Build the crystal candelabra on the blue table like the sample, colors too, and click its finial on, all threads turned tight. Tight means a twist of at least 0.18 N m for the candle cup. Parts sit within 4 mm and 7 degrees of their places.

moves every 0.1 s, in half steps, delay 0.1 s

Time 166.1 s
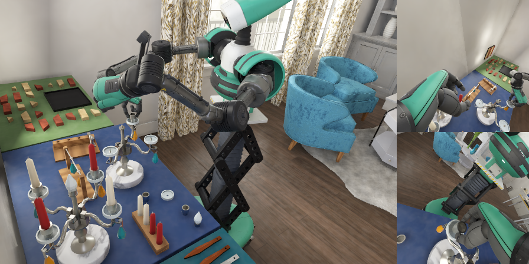C532 R440658528500600497595501530014t514526624i515565625m506544572r490540564l479539558e465598583 L451585420491571569599501511014t515474624i516432626m506457574r490460566l479461559e533598432

R500500500499572497500t503517495i503483494m500500497r500500497l501500498
R497500501499592496500t503515496i503484495m500500497r500500497l500500498
R499498502499602496500t503517496i503483495m500500497l500500498e494510602
R499498502498608495500t503519495i502481494m500500497r500501497l500500498
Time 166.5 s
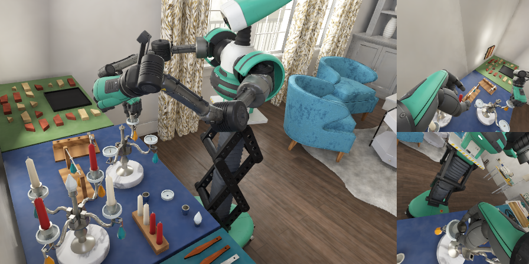C532 R440658528500600497598499479014t514526624i516565625m506544568r490540560l479540555e464600593 L450585420491571569599501511014t515474624i516432626m506457574r490460566l479461559e533598432

R499498502498610495500t504521494i503480493m500500497l500501498e508498617
R499500502498610495500m500500497r500501498l500501498
R501500503499608496500m500500497r500501498l500501498
R501498503499606497500
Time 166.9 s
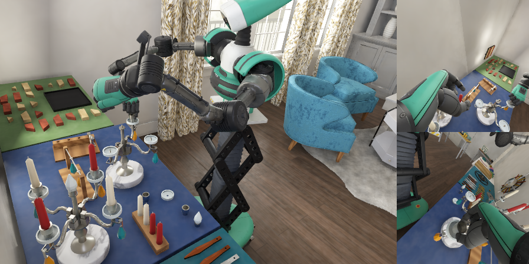C532 R440658528501600497557497418013t514526624i516565625m506544564r490541557l478541552e465600615 L450585420491571569599501511014t515474624i516432626m506457574r490460566l479461559e533598432

R501498503499604497500e522466576
R502498501497596497500t505520494i502480493m500501500r499501499l500501499
R502498501497586497500
R502498501499580497500
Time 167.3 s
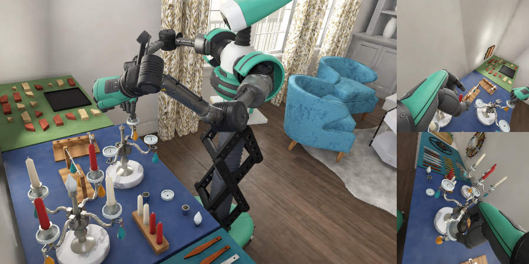C532 R440658528501600496493496400014t514526624i516565625m506545563r490542556l478542551e468595630 L450585420491571569599501511014t515474624i516432626m506457574r490460566l479461559e533599432

R502500501501578498500e504488508
R502500501501580498500
R502500501501586498500
R500500500501596498500
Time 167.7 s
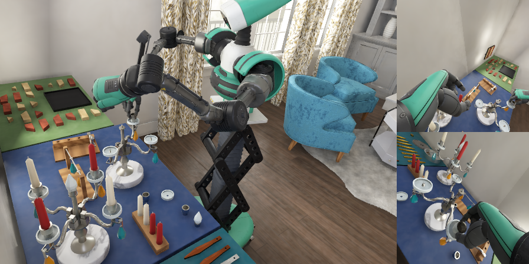C532 R440658528501600496442497419014t514526624i516565625m506545563r490543556l478542551e470592632 L450584421492571569599501511014t515474624i516432626m506457574r490460566l479461559e533598432

R500498500501604498500e480516448
R500498500499610497500t505520494
R499498497501610496500e475512415
R499500497501610496500
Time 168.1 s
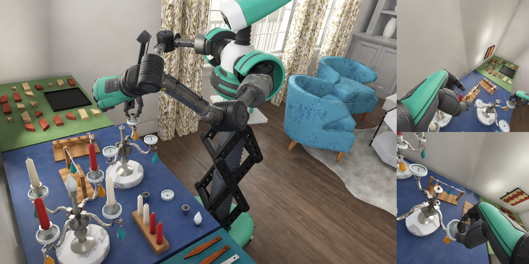C532 R440658528501600494403499476014t515526624i516565625m506545563r490543556l478542551e466595624 L450585421491571569599501511014t515474624i516432626m506457574r490460566l479461559e533598432

R499498497503604497500
R501500498503592497500e492518414
R501500498501574496500
R501500498501554498500e499504449
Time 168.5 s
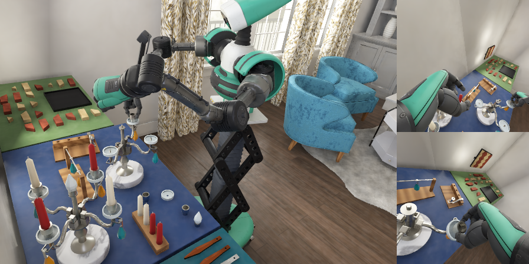C532 R440658528500600495409502542014t515526624i516565625m506545563r490543556l478542551e463599607 L450585421491572569599501511014t515474624i516432626m506457574r490460566l479461559e533598432

R501500498503532499500
R501500498502514501500
R501500498
Rt506520494i502481494
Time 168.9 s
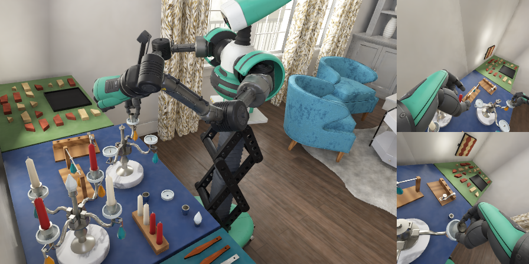C532 R440658528499600495420502559014t515526624i516565625m506545563r490543556l478542551e463600600 L451585421491571569599501511014t515474624i516432626m506457574r490460566l479461559e533598432

hold
hold
hold
R501500498502492501500t503517495i502483495
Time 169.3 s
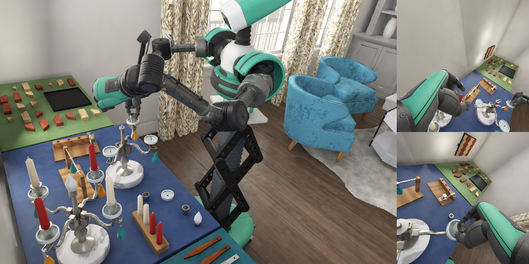C532 R440658528499600495420502559014t516527624i515565626m506545563r490543556l478542551e463600600 L451584421491571569599501511014t515474624i516432626m506457574r490460566l479461559e533598432

R501500498502480501500t501507498i501493498e499488510
R499500497502458501500t500499500i500500499
R499498497499436502500i500501500
R501500498499414504500t499498500
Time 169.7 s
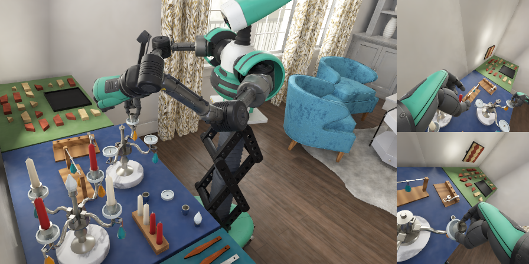C532 R440658528500600496410501543016t517526624i515568625m506545563r490543556l478542551e463598602 L450585421491571569599501511014t515474624i516432626m506457574r490460566l479461559e533598432

R501500498501400504500t500498500i500501500e509476588
R500500500501394504500t500496500i500502500
R500498500501392504500t500498500i500502500
R501498503501392504500i500503500m500499504r500500503l501499503e525486581
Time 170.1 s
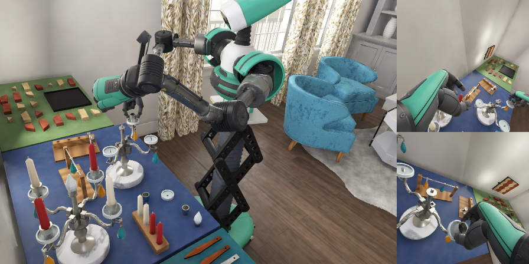C532 R440658528500600496403499477020t516522624i515570626m506545563r490543556l478542551e465594618 L450585420491571569599501511014t515474624i516432626m506457574r490460566l479461559e533598432

R501498503501394504500t499500500i500501500m500500506r500499504l500499503
R500498500499404504500m500500506r500498507l501498506e516472544
R498500499499414504500m500501504l500499503
R498500499499420504500m500500502r500501503l500500503
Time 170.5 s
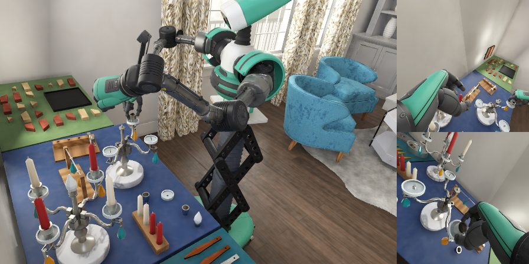C532 R441658528500600496440497420021t515522624i515571626m507545569r490541562l478540556e469591630 L451585421491571569599501511014t515474624i516432626m506457574r490460566l479461559e533598432

R497498501499424502500m500500502r500500502l500500502
R497498501499426502500m500500502r500500502
R500498500499422502500r500499502e492522480
R502500501499414504500m500500502l501500501
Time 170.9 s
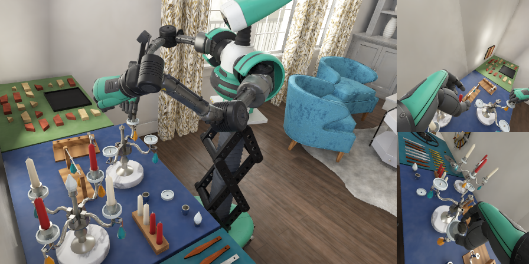C532 R440658528501600496488497401021t515522624i515571626m507545572r490541565l478540558e469590631 L450585421491571569599501511014t515474624i516432626m506457574r490460566l479461559e533598432

R501498498499406504500
R503502499501400504500r500500501e479528433
R501500498501394504500m500499501l500499501
R500500500501392504500
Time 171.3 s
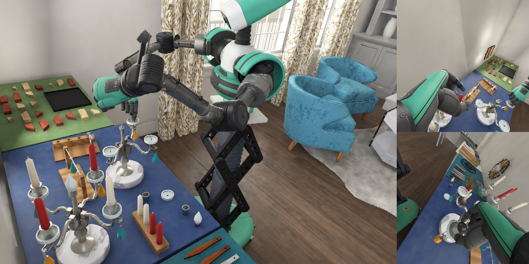C532 R440658528500600496550497414021t515522624i515571626m507544573r490540566l479540559e466596622 L450585421491572569599501511014t515474624i516432626m506457574r490460566l479461559e533598432

R502498501501392504500e487506394
R502500501501392504500
R502498501502392507500
R502500501502392507500l501500500e506490392
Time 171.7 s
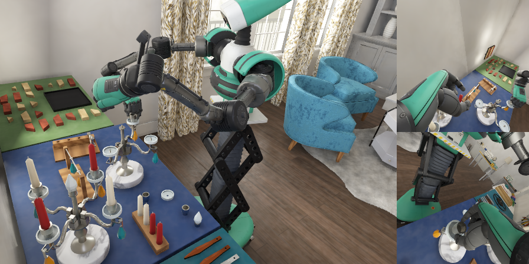C532 R440658528501600495595498470020t515522624i515571626m507543574r490540566l478539560e463598602 L450584421491571569599501511014t515474624i516432626m506457574r490460566l479461559e533598432

R499500502504398508500
R497498501502418505500
R497498501502442505500
R497498503503470503500
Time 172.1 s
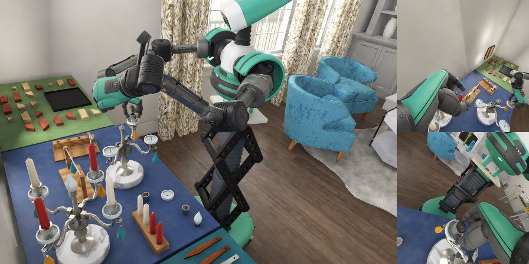C532 R441658528501600496595500532020t515522624i515571626m507543574r490540566l479539560e465597584 L450585420491571569599501511014t515474624i516432626m506457574r490460566l479461559e533598432

R499500504
hold
hold
Ri501498500
R500500500499502502500t500504500i501493500
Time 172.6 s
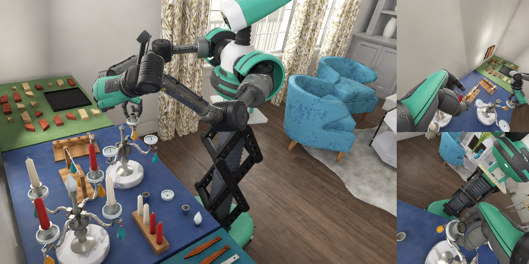C532 R440658528500600497592501540020t515522624i515571626m507543574r490540566l479539560e466597582 L450585421491571569599501511014t515474624i516432626m506457574r490460566l479461559e533598432

R498500499499504502500
R497500501499504502500t500504500i500494499
R497500501500506500500t499500500i500497499
R499500502498506499500t500507498i501490497m500500499r500500499l500500499
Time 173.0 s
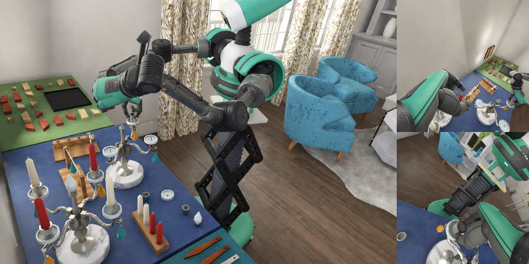C532 R440658528499600497592502538015t515525624i515567626m507543574r490540566l479539560e466597582 L451585421491571569599501511014t515474624i516432626m506457574r490460566l479461559e533598432

R499500502498508499500t501515496i502483495m500500497r500500497l500500497
R500500500500514500500t502520494i503480493l501500497
R500500500500526500500t503519495m500500497r500500497e495496515
R500500500501550498500m500500497r500500497l501501497
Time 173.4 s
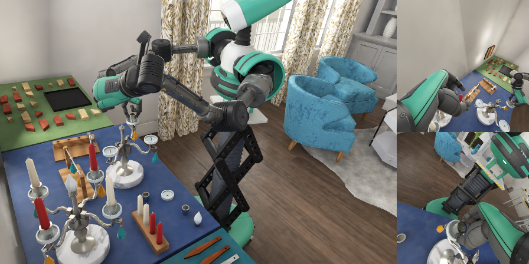C532 R440658528499600496595502532013t514526624i515564625m507544571r490540564l479539557e465597584 L450585420491571569599501511014t515474624i516432626m506457574r490460566l479461559e533598432

R499500502499568497500m500500497
R499500502499564497500t503519495m500500497r500500497l500500498
R499498502499550497500m500500497r500501497l500500498
R500500500499540497500e496500537
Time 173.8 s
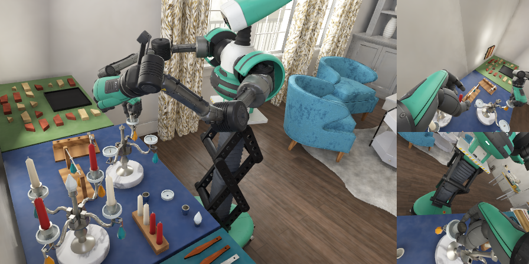C532 R440658528499600497600501495013t514526624i516564625m507544568r490540561l479540554e464598592 L451585420491571569599501511014t515474624i516432626m506457574r490460566l479461559e533598432

R500500500499536497500i503481494m500500497r500501497l500501498
R500498500499536497500
R499498502499540497500
R499500502499564497500t504519495m500501499r500501499l500501499
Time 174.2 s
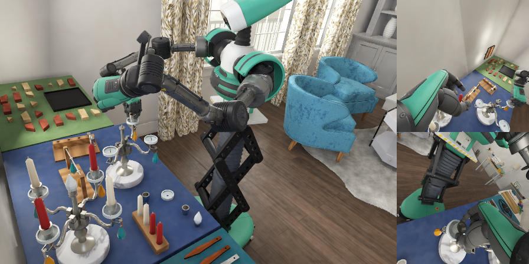C532 R440658528500600497595499469013t514526624i516564625m507544564r490541557l478541552e463598599 L451585420491571569599501511014t515474624i516432626m506457574r490460566l479461559e533599432

R499500502499584497500e509498590
R501500503499578497500
R501498503499556497500
R501500503499540497500
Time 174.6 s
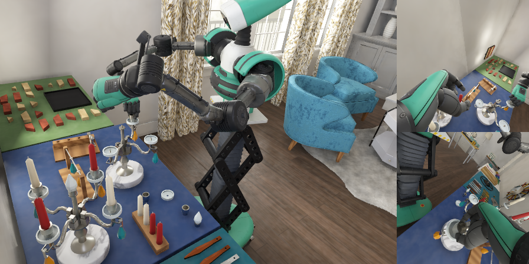C532 R440658528500600497570498428014t514526624i516565625m507545563r490542556l478541551e464598613 L450584421492571569599501511014t515474624i516432626m506457574r490460566l479461559e533598432

R499500502501536498500
R499500502500536500500e506484532
R501498503500540500500
R501500503501562498500
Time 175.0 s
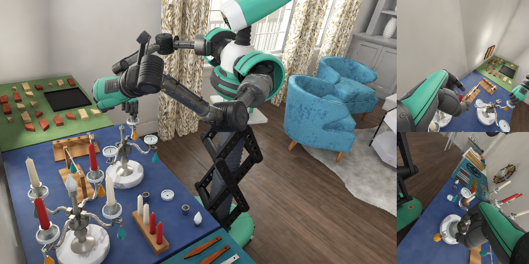C532 R440659528500600497548497412014t515526624i516565625m507545563r490542556l478541551e465597620 L450585420491571570599501511014t515474624i516432626m506457574r490460566l479461559e533598432

R499498502499584496500
R501498503499588497500e513448536
R501498503499580497500
R502498501499572497500
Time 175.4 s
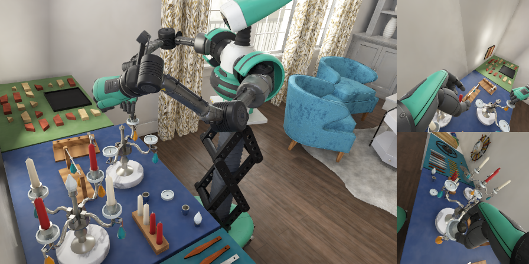C532 R440659528501600497500497400014t515526624i516565625m507545563r490542556l478541551e468591629 L450585421492571569599501511014t515474624i516432626m506457574r490460566l479461559e533599432

R502500501501568498500e502450494
R502500501501566498500t505519494r499501499
R502500501501566498500
R502500501501576498500
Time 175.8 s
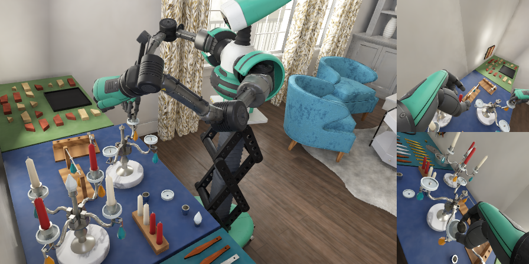C532 R440658528501600496454497411013t515526624i516565626m507545563r490542556l478541551e469581629 L450585420492571569599501511014t515474624i516432626m506457574r490460566l479461559e533598432

R500500500501592496500e486512468
R498500499499604496500
R499500497499610496500t502518495e477508426
R501500498501610496500
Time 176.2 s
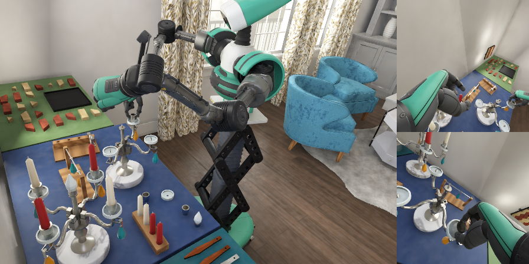C532 R440659528501600495412499452014t517526624i516565625m507545563r489543556l478542551e467584624 L450585421491572569599501511014t515474624i516432626m506457574r490460566l479461559e533598432

R501500498501610496500
R501500498501602496500e487518411
R501500498501592496500
R501500498503572497500
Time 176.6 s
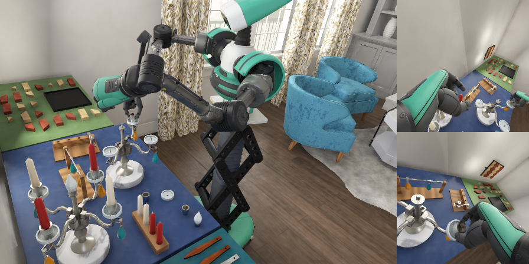C532 R440658528500600494403502523014t515526624i516564625m507545563r489543556l478542551e463586608 L451585421492571569599501511014t515474624i516432626m506457574r490460566l479461559e533598432

R501502498503552497500
R503500499501530496500
R501500496501514498500
R501500498e500496494
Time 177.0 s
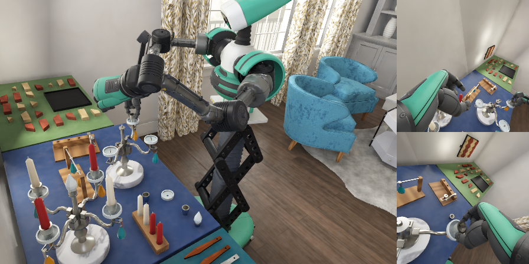C532 R440658528500600495419503558014t515526624i516565625m507545563r489543556l478542551e463589599 L451585421491571569599501511014t515474624i516432626m506457574r490460566l479461559e533598432

Re500494494
hold
hold
hold
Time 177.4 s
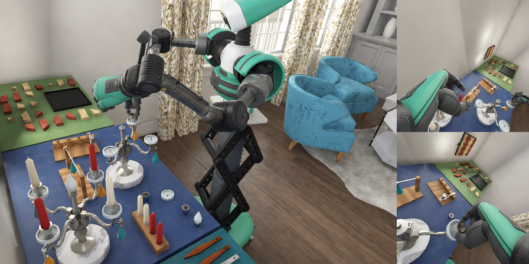C532 R440658528500600495420503560014t515526624i516565625m507545563r489543556l478542551e463589598 L451584421491571569599501511014t515474624i516432626m506457574r490460566l479461559e533598432

R501500498500492500500t504516496i502484495
R501500498500480500500t501507498i500493498
R501500498502458501500t500499500i500501500
R499500496501436503500
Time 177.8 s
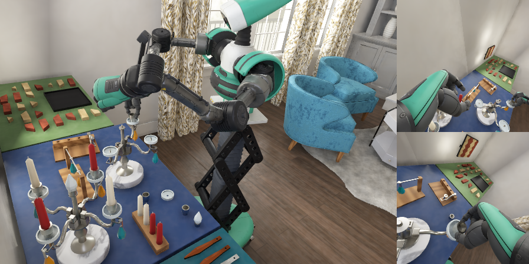C532 R440658528500600495417502555014t516526624i516565626m507545563r489543556l478542551e463588599 L451585421491571569599501511014t515474624i516432626m506457574r490460566l479461559e533598432

R499500496501414503500t500498500i501501500e504478567
R501500498501400504500t500498500i501501500
R502500501501392504500t499497500i500503500e515484590
R502498501499388504500i500502500
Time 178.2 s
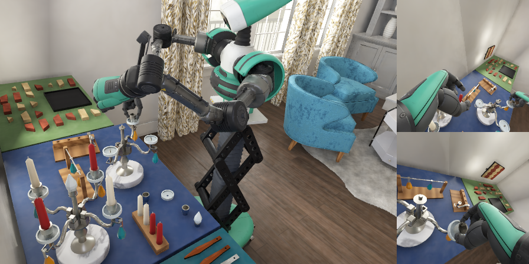C532 R440659527500600496400501504018t516524624i516568626m507545563r489543556l478542551e463585611 L450585420491571570599501511014t515474624i516432626m506457574r490460566l479461559e533599432

R502498501499388504500t500499500i500503500m500499503r500499502l500499502e523488578 Le502500501
R500500500499392504500i499502500m500500506r500499504l500499503
R500500500501406504500t500501500m499500506r501497505l501497504e515474535
R498498499499422504500m499500506r500499506l501499505
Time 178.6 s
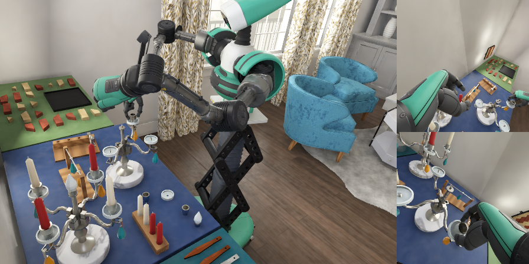C532 R440659527501600497425499434021t515522624i516571626m507544566r490542558l478541553e467583626 L451584421491571569599501511014t515474624i516432626m506457574r490460566l479461559e533598432

R498498499499432502500m500499505
R498498499499436502500r500501503l500500503
R500500500499436504500m500500502r500500502e497536503
R502500501499434504500l500500502e497564508
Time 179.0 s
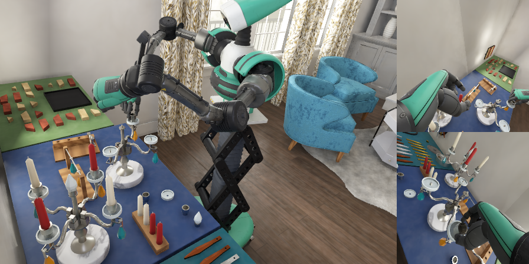C532 R440659527501600497466498406020t515522624i515572626m507543573r490541564l478539558e468580628 L451585420491571569599501511014t515474624i516432626m506457574r490460566l479461559e533598432

R502500501499428502500r500499501l501500501e495578496
R500500500501412503500
R502500501501396504500
R503500499500388506500
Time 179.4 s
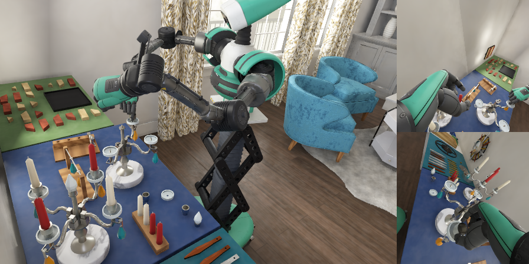C532 R440658528500600497515497401020t515522624i515572626m506543574r490540565l479539559e467593626 L450584421491572569599501511014t515474624i516432626m506457574r490460566l479461559e533598432

R503500499501388504500
R503500499501390504500e483510397
R504500501501390504500
R502500501502388507500e497486389
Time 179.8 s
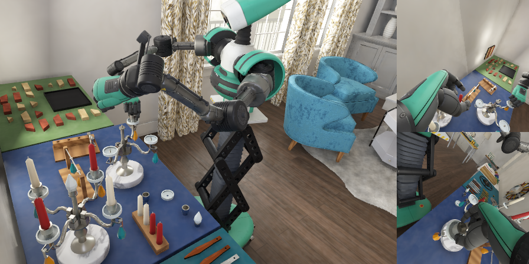C532 R441659527500600496579498438021t515522624i515572626m506543574r490540566l479539559e464599610 L450585420491571569599501511014t515474624i516432626m506457574r490460566l479461559e533598432

R502498501502398505500
R500496500502420505500
R501498503503448503500
R499500502502474505500t499501501
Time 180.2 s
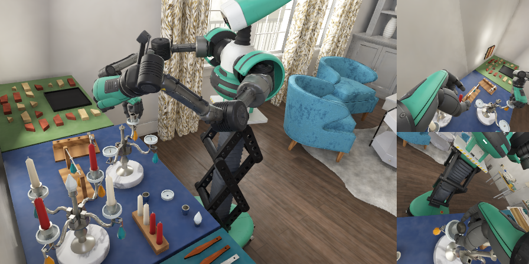C532 R441658527501600495600499501021t515522624i515572626m506543574r490540566l479539559e464597591 L450585420491571569599501511014t515474624i516432626m506457574r490460566l479461559e533598432

hold
R499500502
hold
Rt500504499i500497499r500500501
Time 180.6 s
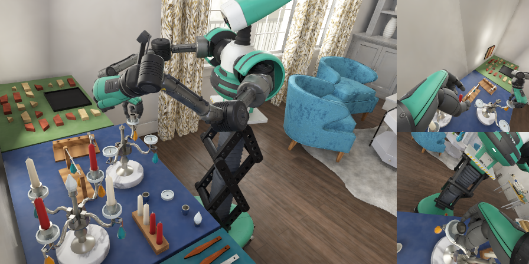C532 R441659528499600496599501513021t515522625i515572626m506543574r490540566l479539559e464597588 L450585421491571569599501511014t515474624i516432626m506457574r490460566l479461559e533598432

R499500502502502501500t501503499i500494499
R497500503501504498500i500495500
R497498503501504498500
R497498503500504500500t501501500i500496500
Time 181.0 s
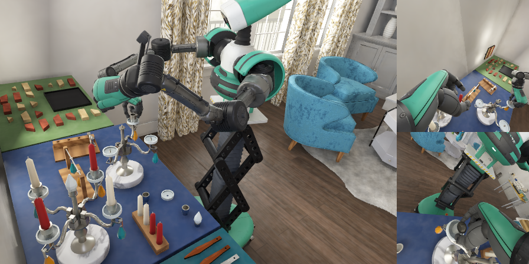C532 R441659528499600497599501511017t514523624i515567625m506543574r490540566l479539559e464597588 L450585420491571569599501511014t515474624i516432626m506457574r490460566l479461559e533598432

R497498501500504500500t500504499i500496499
R497500501500506500500t501517496i502484495m500500498r500501498l500500499
R500500500501514498500t503529490i505472489m500500497r500500497l500500497e497494508
R500500500501524498500t504534487i506467485m500500497r500500497l501500497
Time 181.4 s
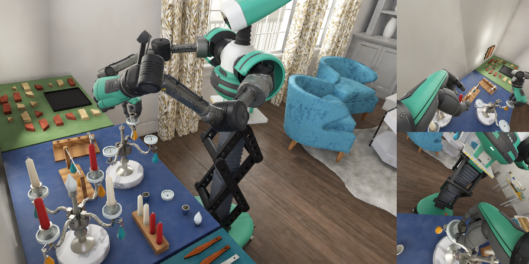C532 R440659528500600497600500508014t515525624i515566625m506543573r490540566l479539559e464597588 L451585420491571569599501511014t515474624i516432626m506457574r490460566l479461559e533598432

R499498502501546498500m500500497r500500497
R499498504499568497500m500500497r500500497l501501498
R499500502499590497500t507533487m500500497r500500497l500500498e497502594
R499500502499604497500t508533487m500500497r500500497l500500498
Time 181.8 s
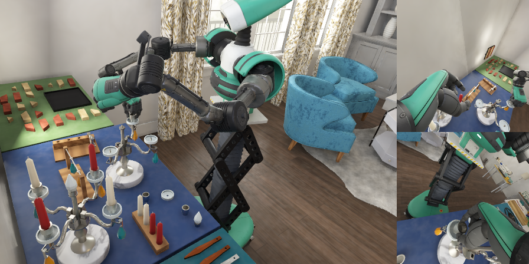C532 R440659528500600497598499479012t512527624i516564625m506544569r490540562l479539556e463597596 L450585420491571570599501511014t515474624i516432626m506457574r490460566l479461559e533598432

R499498502498610495500m500500497r500500497l500500498
R499498502498612495500e518488610
R499500502498612495500m500500497r500501498l500501498
R501498503499610497500e523460580
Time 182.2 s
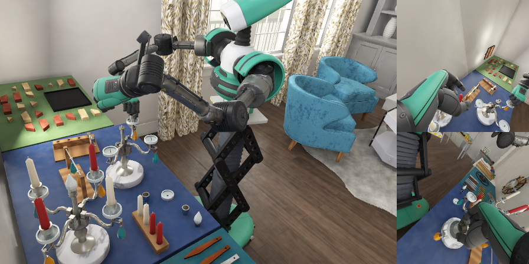C532 R440659528501600497559497419012t513527624i516565625m506544565r490540559l479540553e465597617 L450585420492571570599501511014t515474624i516432626m506457574r490460566l479461559e533599432

R501500503497596497500e518450557
R501498503499580497500m500501499r499501499l500501499
R501500503499570497500
R502496501501566498500
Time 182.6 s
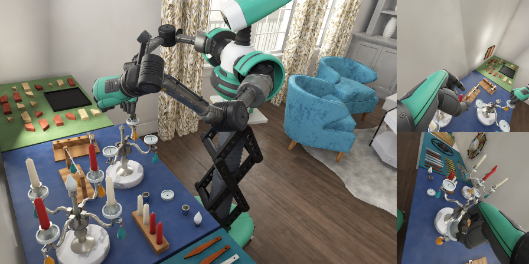C532 R440659528501600496496496400012t513527624i516565625m506544563r490541557l478541552e468588629 L451585420492571569599501511014t515474624i516432626m506457574r490460566l479461559e533599432

R503498503501566498500t507533487r500502499e504476506
R501500503501566498500
R499498502499562497500
R499498502498556499500
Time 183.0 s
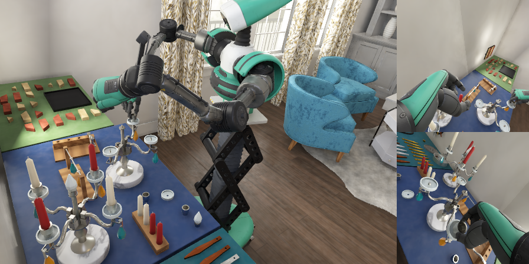C532 R440659528501600496452497412013t514527624i516565625m506545563r490543556l478541551e469583630 L450585420492571570599501511014t515474624i516432626m506457574r490460566l479461559e533598432

R499498502500546500500
R499498502502538501500
R499498502503532499500
R499498502501532498500
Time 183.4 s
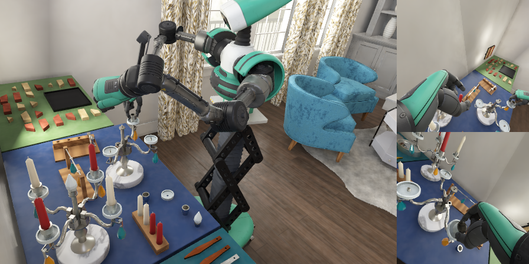C532 R440659528500600495427497432013t515527624i516565625m506545563r490543556l478541551e468585628 L450585420492571569599501511014t515474624i516432626m506457574r490460566l479461559e533599432

R499498502500530500500
R501498503500530500500
R501498503501530498500
R502498501501530498500
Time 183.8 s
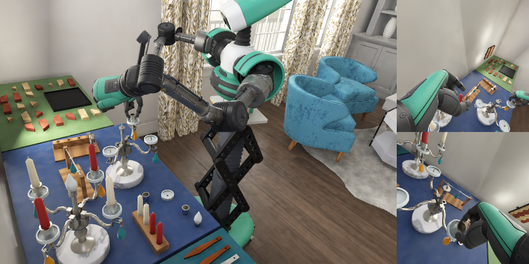C532 R440659528500600495414497449013t515527624i516565625m506545563r490543556l478541551e467586626 L450585420491571569599501511014t515474624i516432626m506457574r490460566l479461559e533599432

R500498500501530498500
R499498502500530500500
R501498503500530500500
R501498503501530498500
